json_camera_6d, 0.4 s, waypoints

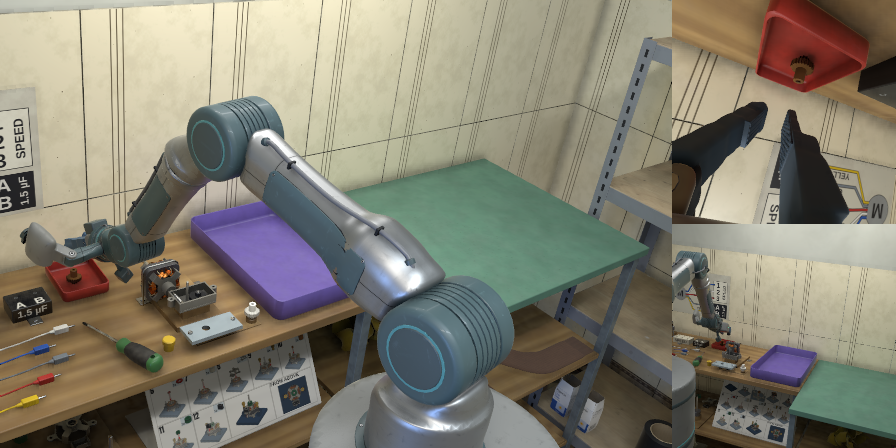R -523 43 1527, -69 4 72, -68 28 -67, 22. Camera 930, 12 -87 -48
{"arm": {"position": [-0.523, 0.043, 1.527], "rotation": [0.235, 0.958, 0.166, -0.682, 0.284, -0.673], "gripper": 0.022}}

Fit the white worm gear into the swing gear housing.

{"arm": {"position": [-0.392, 0.018, 1.482], "rotation": [0.170, 0.971, 0.166, -0.754, 0.237, -0.612], "gripper": 0.020}}
